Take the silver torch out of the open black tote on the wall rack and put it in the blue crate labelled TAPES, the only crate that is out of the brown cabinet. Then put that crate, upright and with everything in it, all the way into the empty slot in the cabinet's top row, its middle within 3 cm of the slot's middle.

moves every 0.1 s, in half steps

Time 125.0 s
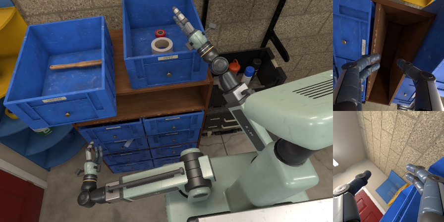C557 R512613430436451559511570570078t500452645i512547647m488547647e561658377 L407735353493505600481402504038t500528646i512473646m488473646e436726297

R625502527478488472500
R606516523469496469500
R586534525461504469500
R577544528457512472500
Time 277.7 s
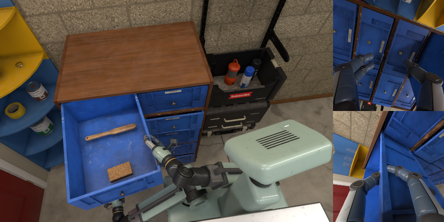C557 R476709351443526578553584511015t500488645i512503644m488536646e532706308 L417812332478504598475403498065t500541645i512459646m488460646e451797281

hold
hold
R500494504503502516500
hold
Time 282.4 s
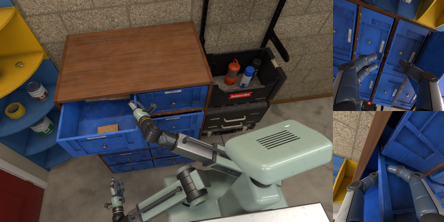C557 R457712400460533585558581496026t500480645i512509644m488539647e504702343 L417812332478504598475403498046t500531644i512468646m488468646e451797281

Rt500467499i500530503m500522499
Rt500480500i500526501m500512499 Li500498500
Rt500492500m500501499
Rm500494499
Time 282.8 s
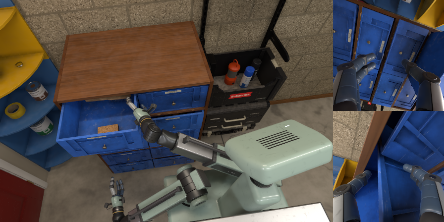C557 R457712400460533585558581495081t500452645i512542647m488557647e504702343 L417812332478504598475403498058t500538646i512463647m488463647e451797281

Rt500501500m500492500
Ri500502500m500491500
hold
hold
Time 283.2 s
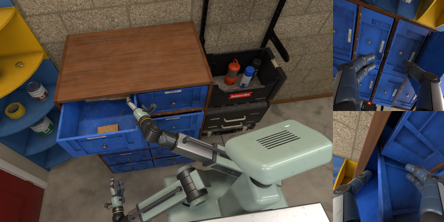C557 R457712400460533585558581495077t500453645i512545647m488548647e504702343 L417812332478504598475403498058t500538646i512463647m488463647e451797281

Rm500499500
hold
L500488502498502504500
L498468502497504510500
L496442502496506518500
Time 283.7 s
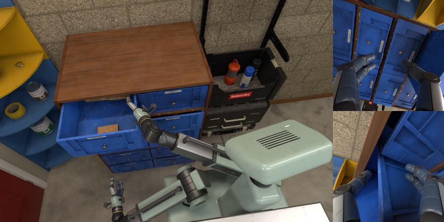C557 R457712400460533585558581495076t500453645i512546647m488546647e504702343 L417810332479504598477403500058t500538646i512463647m488463647e450796281

L494418504494510525500
L492396505495512533500
L493378507493514539500
L493366507492514543500
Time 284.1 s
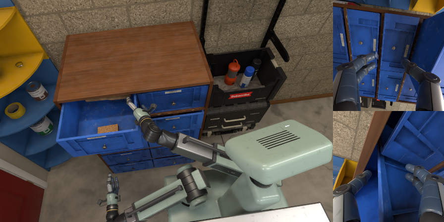C557 R457712400460533585558581495076t500453645i512546647m488546647e504702343 L416794332485505599495400504058t500538646i512463647m488463647e447784281

L495358508492514547500
L497354508492514547500
L499352510492516549500
L501352510492516549500
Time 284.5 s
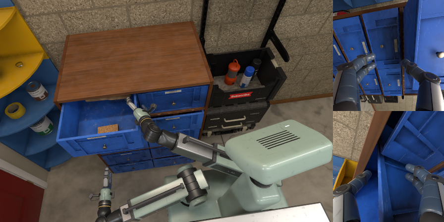C557 R457712400460533585558581495076t500453645i512546647m488546647e504702343 L415772333491508599521403510058t500538646i512463647m488463647e444766282

L503352512492514549500
L503352512492514547500
L505352514492514547500
R506496497 L505352516492512549500
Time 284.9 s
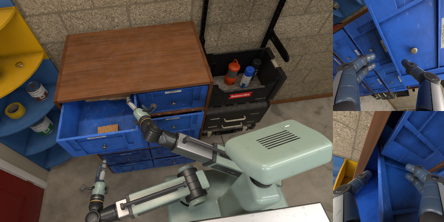C557 R457712400460533585558581495076t500453645i512546647m488546647e504702343 L415749335497512599545412513058t500538646i512463647m488463647e441746283

R513494491498500498500 L508354517492512549500
R524488480498500496500 L510362523492512545500
R531484467496500496500 L509376529493510539500
R538480457 L505404536497508530500
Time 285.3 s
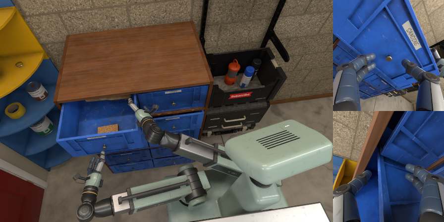C557 R460711396460535585559580494076t500453645i512546647m488546647e506701341 L416728339499517599566426514058t500538646i512463647m488463647e440727285

R542476446 L502440544
R543474444 L500468542501502510500
R544472446
R540474452 L501494516
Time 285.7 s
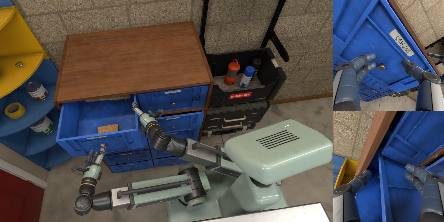C557 R467707387460536585560580494076t500453645i512546647m488546647e512698334 L416723344500517598570430513058t500538646i512463647m488463647e439721290

R535476459
R528480470
hold
hold
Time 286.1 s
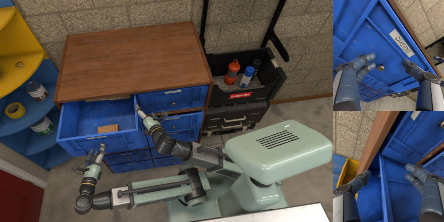C557 R471705382461536585560580494076t500453645i512546647m488546647e516696329 L416723344499517599570430513058t500538646i512463647m488463647e440721290

hold
hold
L501498514
L498498526
L498498542
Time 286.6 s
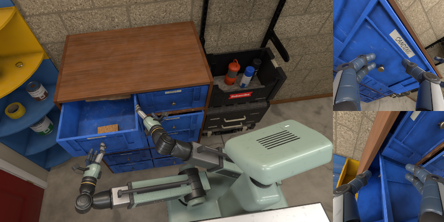C557 R471704382461536585560580494076t500453645i512546647m488546647e516695329 L416723346499517599570430513058t500538646i512463647m488463647e439721291

L496498552
L495498561
L496498569
L493498581
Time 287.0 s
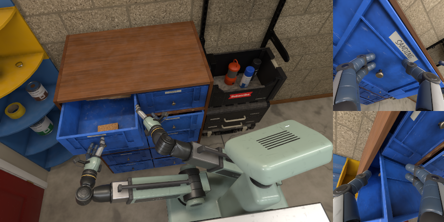C557 R471704382461536585560580494076t500453645i512546647m488546647e516695329 L415723354499517599570430513058t500538646i512463647m488463647e439721298

L494498591
L492498597
L492498599
L491498601
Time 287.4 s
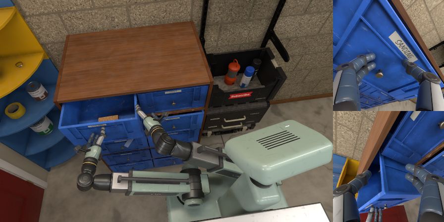C557 R471704382461536585560580494076t500453645i512546647m488546647e516695329 L413723367500517599570430512058t500538646i512463647m488463647e437721308

L490498599
L492498595
L494498589
L493498581
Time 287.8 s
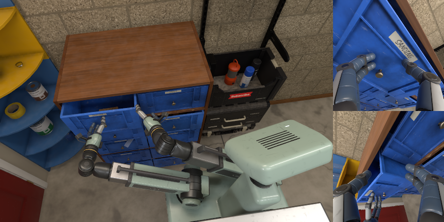C557 R471704382461536585560580494076t500453645i512546647m488546647e516695329 L411723380500517599570430512058t500538646i512463647m488463647e435721320

L494498573
L495498563
L497498554
L498498546
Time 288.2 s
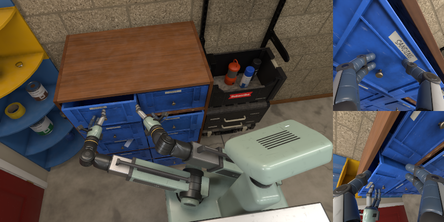C557 R471704382461536585560580494076t500453645i512546647m488546647e516695329 L410723392500517599570430512058t500538646i512463647m488463647e434721328

L497498538t500500499
L498498526
hold
hold
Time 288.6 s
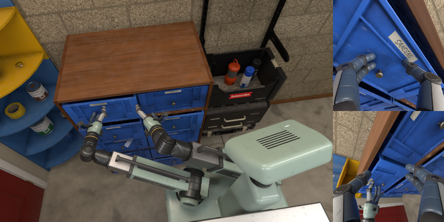C557 R471704382461536585560580494076t500453645i512546647m488546647e516695329 L409723396499517599570430513058t500538645i512463647m488463647e433720331

Lt500500501
hold
hold
R504498498t500488500i500513500m500512500 L505500484t500505501i500496500m500496500
R503498492t500483500i500517500m500517500 L507500461t500508501i500494500m500494500
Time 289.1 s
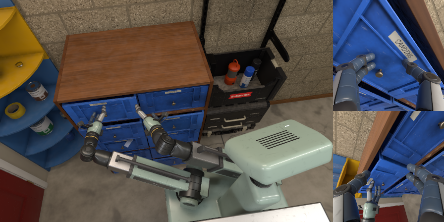C557 R471704382461536585560580494089t500446646i512552647m488552647e516695329 L410723395499517599570430512062t500540646i512461647m488461647e433720331

R505498486 L510498433t500518500i500483500m500483500
R504498480t500492500 L513498413t500505500i500495500m500495500
R506498475 L513498398t500512499i500487499m500487499
R506498473t500499500 L515498390m500490499
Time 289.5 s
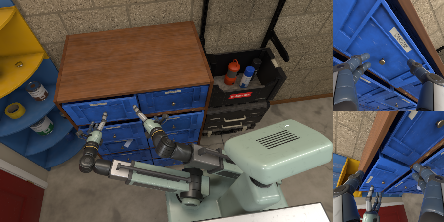C557 R471704379461536585560580494110t500435646i512562647m488563647e517695327 L411723384499517599570430513083t500551646i512451647m488451647e435721321

R506500473t500501500 L515498392t500508499
R506500475t500501500 L516496400i500496500
R504500480 L513496417
R505498486 L510498431
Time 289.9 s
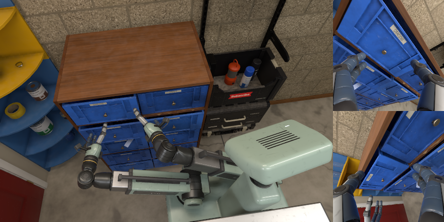C557 R472705375461536585560580494109t500436646i512562647m488563647e518696323 L413723366499517599570430513100t500559645i512442646m488442646e437721308

R503498492 L508498455
hold
hold
L502498500
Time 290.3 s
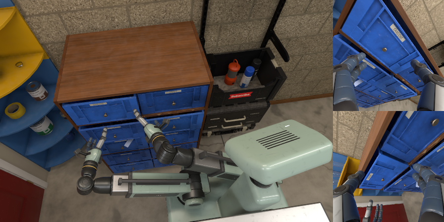C557 R472705374461536585560580494109t500436646i512562647m488563647e518696322 L414723362499517599570430513100t500559645i512442646m488442646e438721304

hold
hold
hold
hold
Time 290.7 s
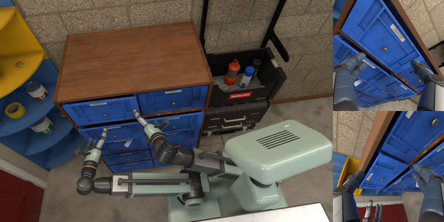C557 R472705374461536585560580494109t500436646i512562647m488563647e518696322 L414723362499517599570430513100t500559645i512442646m488442646e438721304

hold
hold
hold
hold
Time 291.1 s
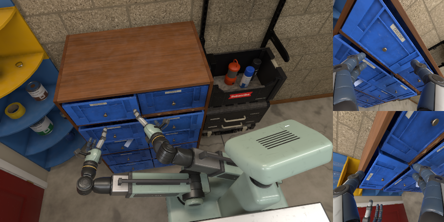C557 R472705374461536585560580494109t500436646i512562647m488563647e518696322 L414723362499517599570430513100t500559645i512442646m488442646e438721304

done
